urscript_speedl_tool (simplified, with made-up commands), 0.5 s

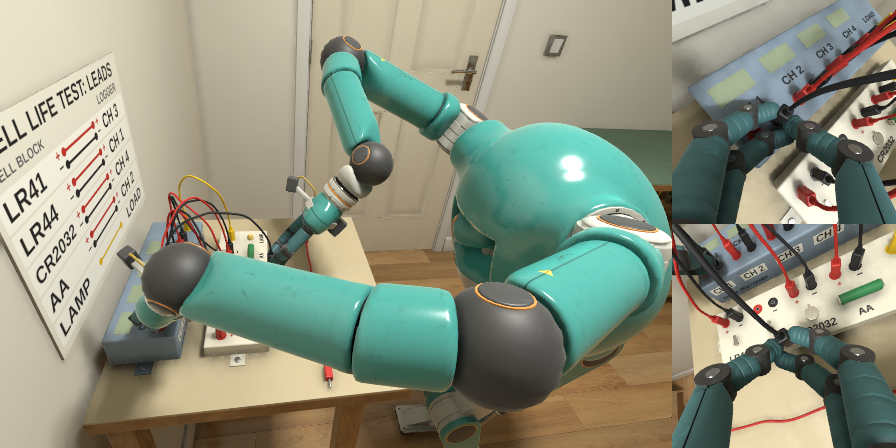R -69 425 525, -63 76 -16, 8 27 96, 0, tips 0 -9 145, 12 11 147, -12 -2 142. L -227 443 409, -39 75 53, 56 -26 78, 0, tips 0 8 144, 12 -12 147, -12 4 142. Base. Camera 526, 5 55 83, 100 -8 0

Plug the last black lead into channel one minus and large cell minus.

right: speedl(in_tool([0.000, 0.000, 0.000, 0.00, 0.00, 0.00]), a=5)
right: rq_move(255)
right: set_thumb([0.000, 0.000, 0.000])
right: set_index([0.000, 0.000, 0.000])
right: set_middle([0.000, 0.000, 0.000])
left: speedl(in_tool([-0.008, -0.004, 0.010, 0.00, 0.00, 0.00]), a=5)
left: rq_move(255)
left: set_thumb([0.000, -0.008, -0.006])
left: set_index([0.000, 0.008, -0.006])
left: set_middle([0.000, 0.004, -0.002])
set_base([0.000, 0.000, 0.000])
